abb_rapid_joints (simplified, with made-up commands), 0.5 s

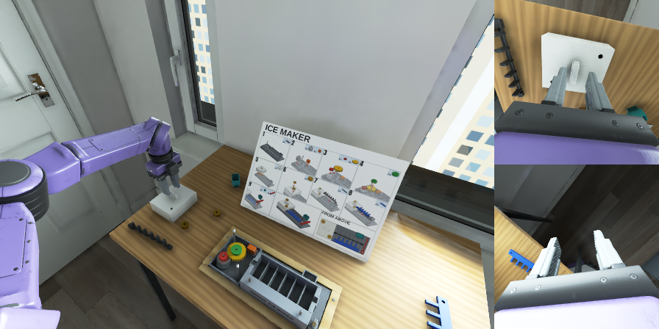R joints 88 123 110 130 47 112 21, 309 -549 232, 23 -29 -93, -78 -62 0, 56. L joints 108 56 55 68 81 90 56, 576 462 84, 0 0 -100, 97 -24 0, 33. Torso joints 692. Base. Camera 131 29 640, 73 27 -63, 34 -94 0
T_ROB_R: MoveAbsJ [88.2,123.2,109.7,129.5,47.1,111.9,20.6], v10, fine, tool0;
T_ROB_R: g_MoveTo 55.9;
T_ROB_L: MoveAbsJ [107.7,56.0,55.2,68.0,80.6,90.0,56.2], v10, fine, tool0;
T_ROB_L: g_MoveTo 32.9;
Set_torso [692.5];
Set_base [0.0,0.0,0.0];

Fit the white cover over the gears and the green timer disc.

T_ROB_R: MoveAbsJ [88.3,123.2,109.6,129.5,47.1,111.9,20.6], v10, fine, tool0;
T_ROB_L: MoveAbsJ [105.0,56.6,55.3,69.8,80.5,85.9,59.9], v60, fine, tool0;
Set_base [-0.1,0.0,0.0];
